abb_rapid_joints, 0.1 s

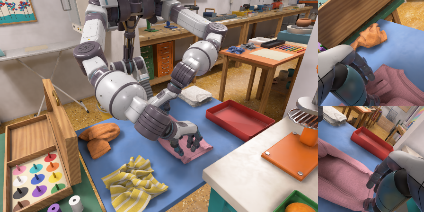R joints 91 30 -74 39 121 -77 -92, 878 -244 52, 0 15 -99, 1 99 15, 24, tips 21 36 154, 30 81 155, 6 80 155. L joints 95 11 -91 78 99 -53 -44, 664 -229 53, -1 0 -100, 21 98 0, 35, tips 22 -30 153, 30 -86 155, 6 -86 155. Torso joints 484. Base. Camera 1302 -621 585, -73 46 -51, 55 83 -5
T_ROB_R: MoveAbsJ [91.4,29.9,-73.7,39.3,121.1,-76.5,-91.7], vmax, fine, tool0;
T_ROB_R: g_MoveTo 24.5;
T_ROB_R: Set_thumb [21.2,35.5,153.5];
T_ROB_R: Set_index [29.8,80.6,154.9];
T_ROB_R: Set_middle [5.8,80.2,155.0];
T_ROB_L: MoveAbsJ [94.5,11.3,-90.6,77.7,98.9,-53.4,-44.3], vmax, fine, tool0;
T_ROB_L: g_MoveTo 35.4;
T_ROB_L: Set_thumb [21.5,-30.2,153.2];
T_ROB_L: Set_index [30.1,-85.9,154.9];
T_ROB_L: Set_middle [5.9,-86.0,154.6];
Set_torso [484.3];
Set_base [0.0,0.0,0.0];

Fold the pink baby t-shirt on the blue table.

T_ROB_R: MoveAbsJ [91.4,29.9,-73.7,39.3,121.0,-76.4,-91.7], vmax, fine, tool0;
T_ROB_R: g_MoveTo 24.6;
T_ROB_R: Set_thumb [21.4,35.6,153.2];
T_ROB_R: Set_index [29.9,81.3,154.4];
T_ROB_R: Set_middle [5.8,80.3,155.1];
T_ROB_L: MoveAbsJ [94.5,11.4,-90.6,77.8,98.9,-53.3,-44.2], vmax, fine, tool0;
T_ROB_L: g_MoveTo 35.5;
T_ROB_L: Set_thumb [21.6,-29.9,153.2];
T_ROB_L: Set_index [30.1,-86.0,154.8];
T_ROB_L: Set_middle [5.9,-86.1,154.6];
